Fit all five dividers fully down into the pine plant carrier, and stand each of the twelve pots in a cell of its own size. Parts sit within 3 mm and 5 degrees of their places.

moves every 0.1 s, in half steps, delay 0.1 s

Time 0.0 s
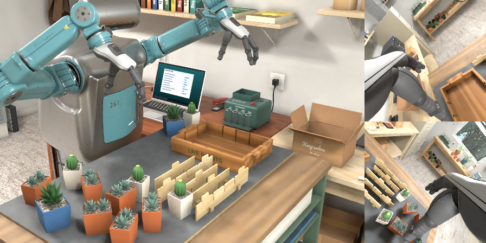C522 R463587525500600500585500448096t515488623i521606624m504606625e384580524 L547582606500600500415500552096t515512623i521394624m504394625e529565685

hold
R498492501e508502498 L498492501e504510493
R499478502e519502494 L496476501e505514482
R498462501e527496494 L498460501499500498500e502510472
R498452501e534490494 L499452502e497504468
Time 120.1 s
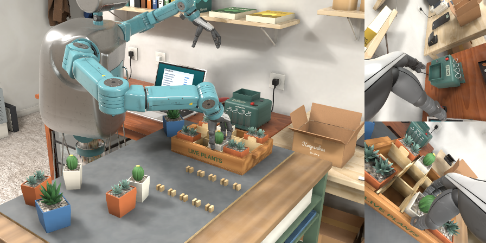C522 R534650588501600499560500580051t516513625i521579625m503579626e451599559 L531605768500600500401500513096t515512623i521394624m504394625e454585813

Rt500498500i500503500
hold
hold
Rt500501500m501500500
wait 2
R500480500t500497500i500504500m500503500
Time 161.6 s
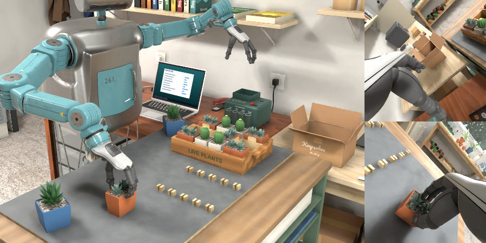C522 R460649511500600500583500444046t515517624i521577625m504577625e377596559 L563605702500600500420500560096t515512623i521394624m504394625e517584778

R504444505t500513498m500495499
R510422514
R521402527502502499500e507464496
R535396546
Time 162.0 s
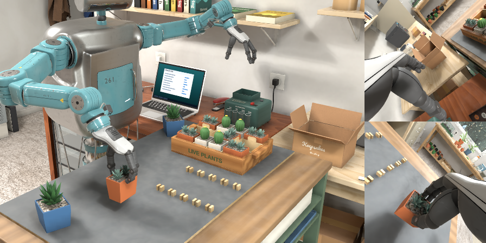C522 R462634514500600500582500443045t515516624i521576626m504577625e377591559 L563605702500600500420500560096t515512623i521394624m504394625e517584778

R546402563
R557414579
R564428587500502500500
R570444594
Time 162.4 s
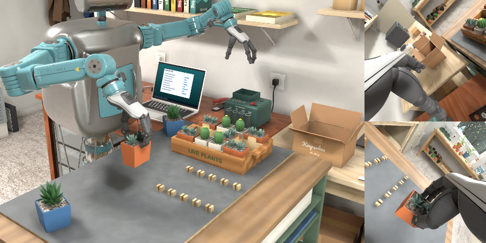C522 R474616529500600500582500442045t515516624i521576626m504577625e384585558 L563605702500600500420500560096t515512623i521394624m504394625e517584778

R573458599500502500500e559478503
R575468603e567476507
R575476603500502500500e579480512
R577482604e582484517
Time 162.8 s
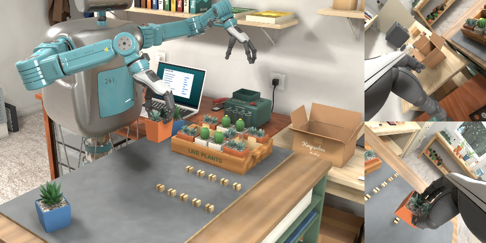C522 R489608551500600500581500441045t515516624i521576626m504577625e399580560 L563604702501600500420500560096t515512623i521394624m504394625e517584778

R577490604e584484523
R578496606500502500500e586484531
R576502607
R578508606
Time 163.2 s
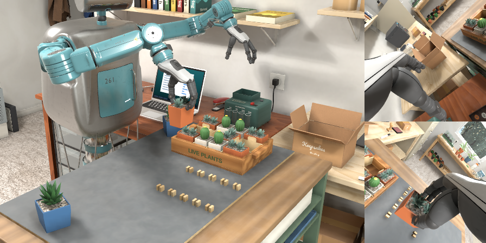C522 R506607573500600500580500440045t515516624i521576626m504577625e418577566 L563604702501600500420500560096t515512623i521394624m504394625e517584778

R577514604
R576520602499502498500e587498560
R574526601e583498567
R568528595
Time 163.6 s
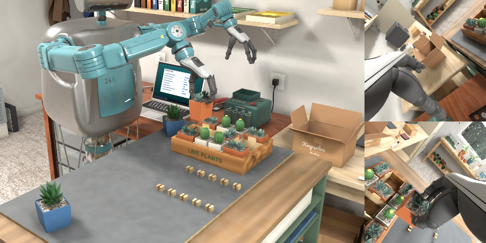C522 R522612595500600500580500439045t515516624i521576626m504577625e437577578 L563605702500600500420500560096t515512623i521394624m504394625e517584778

R558532583502502499500
R546530563
R532526545
R518516526
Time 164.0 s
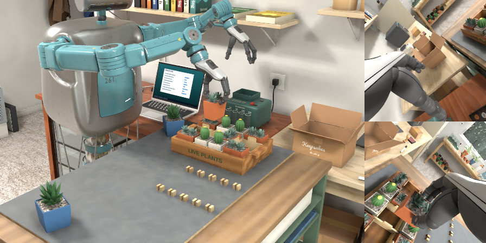C522 R532618609500600500579500439045t515516624i521576626m504577625e448580590 L563605702500600500420500560096t515512623i521394624m504394625e517584778

R507506510
hold
hold
hold
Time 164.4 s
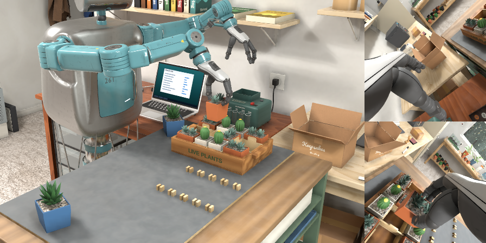C522 R533619610500600500579500439045t515516624i521576626m504577625e449580591 L563605702500600500420500560096t515512623i521394624m504394625e517584778

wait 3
R498500499
hold
hold
Rt502514498
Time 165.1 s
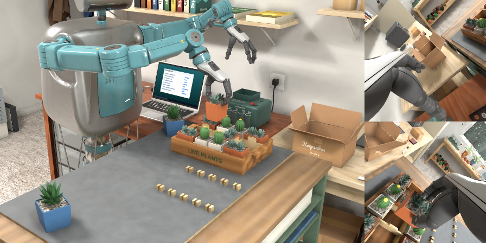C522 R533619610501600500579500439045t515516624i521576626m504577625e448580591 L563605702500600500420500560096t515512623i521394624m504394625e517584778

R501502502498500501500
R501522502
R501546502498502501500
R501558502
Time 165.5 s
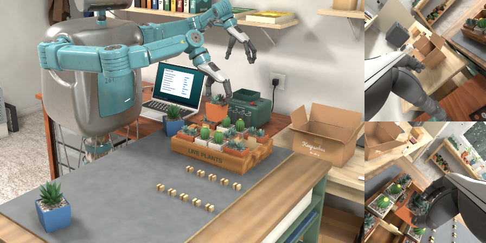C522 R533622610500600499579499439045t516516624i521576626m504577625e449583591 L563605702500600500420500560096t515512623i521394624m504394625e517584778

R501558502e502524499
R498556501e502522499
R498554501e499524498
R500550500500500500500
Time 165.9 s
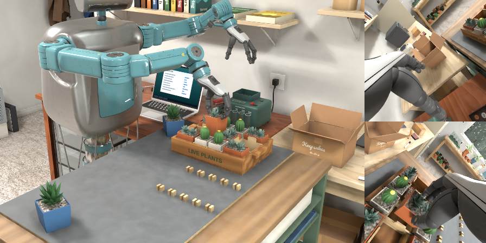C522 R533635610500600499578499438045t516516624i521576626m504577625e449588591 L563605702500600500420500560096t515512623i521394624m504394625e517584778

R500546500
R500538500
R498530501
R500516500
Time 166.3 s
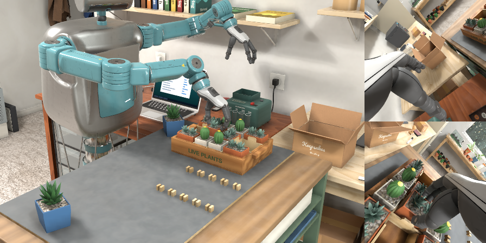C522 R533644610500600499579500438045t516516624i521576626m504577625e449593591 L563605702500600500420500560096t515512623i521394624m504394625e517584778

R500504500
hold
hold
R500500500t500510499i500493499m500497500
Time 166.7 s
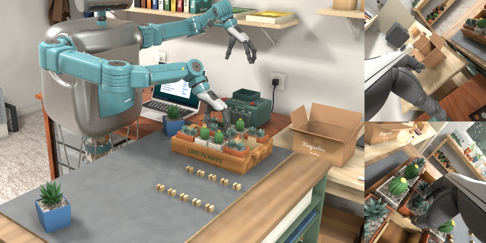C522 R533645610500600499578499438045t516516624i521576626m504576625e449594591 L563605702500600500420500560096t515512623i521394624m504394625e517584778

Rt500503500i500498500m500499500
Rt500499500i500501500m500501500
Rt500499500
R501498498t500499500i500502500m500502500
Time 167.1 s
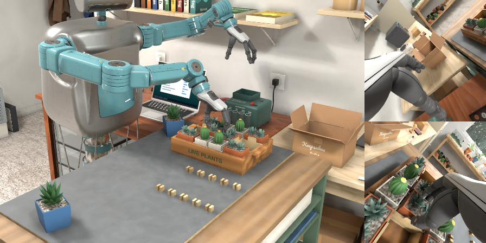C522 R533646610500600499578499438048t515514625i521577626m504577625e449594591 L563605702500600500420500560096t515512623i521394624m504394625e517584778

Rt500498500i500503500m500503500
R500500500t500497500i500504500m500505500
Rt500497500m500505500
Rm500505500
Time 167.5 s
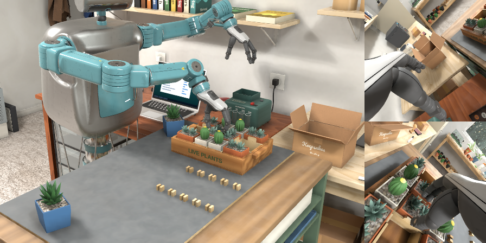C522 R533645610500600499578499438054t515512625i521581626m504581625e449593591 L563605702500600500420500560096t515512623i521394624m504394625e517584778

hold
hold
R500496500
R502492499
hold
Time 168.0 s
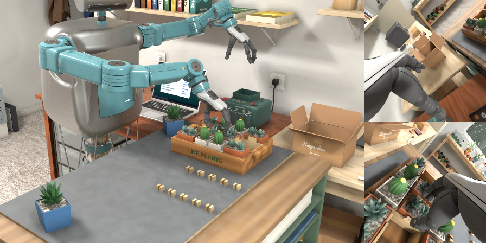C522 R533645610500600499578499438056t515511625i521581626m504583625e449593591 L563605702500600500420500560096t515512623i521394624m504394625e517584778

R500498500
hold
Rm500500499
R499496498t500497500i500504500m500503500
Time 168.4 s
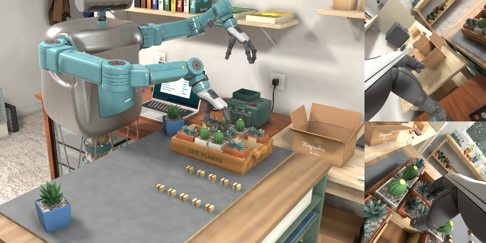C522 R533644610500600499578499438057t515511625i521581626m504583625e449593591 L563605702500600500420500560096t515512623i521394624m504394625e517584778

R499478498t500492500i500510500m500510500
R499456502500498500500t500487500i500514500m500517500
R488432514500490500500m500510500
R473418527500482500500m500503500e488452481
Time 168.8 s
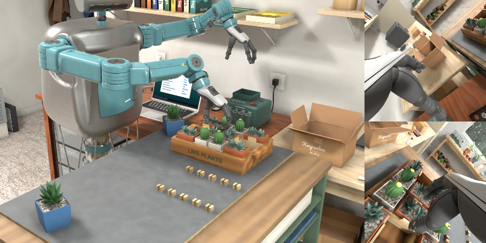C522 R533638611500600499579499439079t515501625i521593626m504596625e448589590 L563605702500600500420500560096t515512623i521394624m504394625e517584778

R448420549500466500500
R427436570501452502500
R413464580501444502500
R411486585501442502500e469496465
